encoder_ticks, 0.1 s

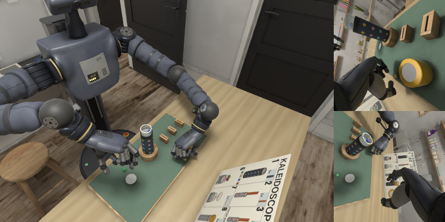R joints 118 58 -105 104 94 -54 -19, 581 -237 222, 34 -21 -92, 52 85 0, 54, tips 15 12 125, 24 81 125, 7 81 125, -10 40 66, -21 40 59. L joints 69 14 -57 54 96 -77 -103, 652 11 34, 37 -25 -89, 55 83 0, 14, tips 17 -26 107, 17 -68 108, 6 -44 74, -10 -40 66, -22 -39 60. Torso joints 647. Camera 869 -360 730, -47 54 -70, 75 66 1
3392,2712,854,3233,3123,1433,1837,54,15,12,125,24,81,125,7,81,125,-10,40,66,-21,40,59,2831,2202,1402,2660,3136,1173,879,14,17,-26,107,17,-68,108,6,-44,74,-10,-40,66,-22,-39,60,647

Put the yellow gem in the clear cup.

3392,2712,854,3234,3123,1432,1837,55,15,12,125,24,81,125,7,81,125,-10,40,66,-21,40,59,2831,2199,1402,2653,3139,1164,868,14,18,-26,107,17,-68,108,6,-44,73,-10,-40,66,-21,-39,59,647
